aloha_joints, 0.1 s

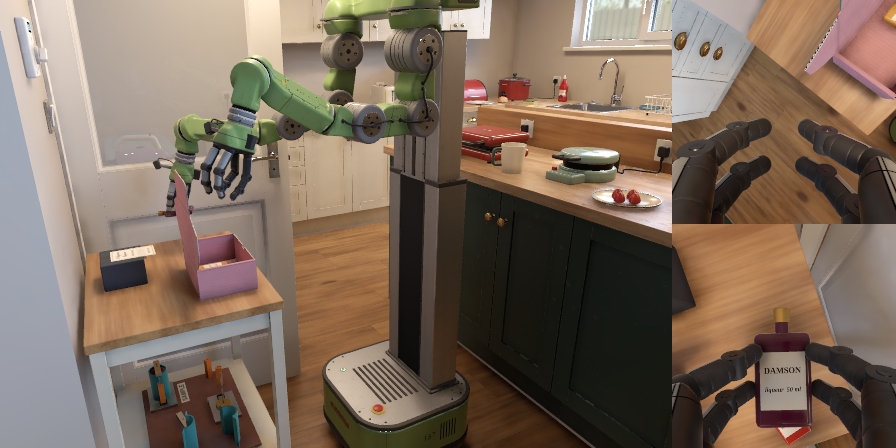R joints 6 9 52 37 26 -99 134, 646 -271 937, 26 -9 -96, -34 -94 0, 35, tips 19 -25 145, 18 26 145, -18 31 146, -18 -32 147. L joints 6 -2 80 42 42 -122 69, 621 258 1111, 37 5 -93, -77 -54 -34, 21, tips 19 19 146, 18 -19 147, -18 -19 147, -18 19 147. Torso joints 803. Base. Camera 869 1318 1394, -42 -85 -33, -89 45 -3
[0.111, -0.037, 1.404, 0.735, 0.726, -2.125, 1.198, 0.17, 0.019, 0.019, 0.146, 0.018, -0.019, 0.147, -0.018, -0.019, 0.147, -0.018, 0.019, 0.147, 0.097, 0.163, 0.902, 0.647, 0.459, -1.726, 2.345, 0.28, 0.019, -0.025, 0.145, 0.018, 0.026, 0.145, -0.018, 0.031, 0.146, -0.018, -0.032, 0.147, 0.803, 0.000, 0.000, 0.000]

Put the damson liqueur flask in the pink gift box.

[0.112, -0.036, 1.403, 0.735, 0.727, -2.125, 1.197, 0.17, 0.019, 0.019, 0.146, 0.018, -0.019, 0.147, -0.018, -0.019, 0.147, -0.018, 0.019, 0.147, 0.070, 0.200, 0.882, 0.622, 0.452, -1.716, 2.351, 0.16, 0.019, -0.022, 0.144, 0.018, 0.016, 0.142, -0.018, 0.018, 0.143, -0.018, -0.017, 0.143, 0.803, -0.003, -0.003, -0.015]
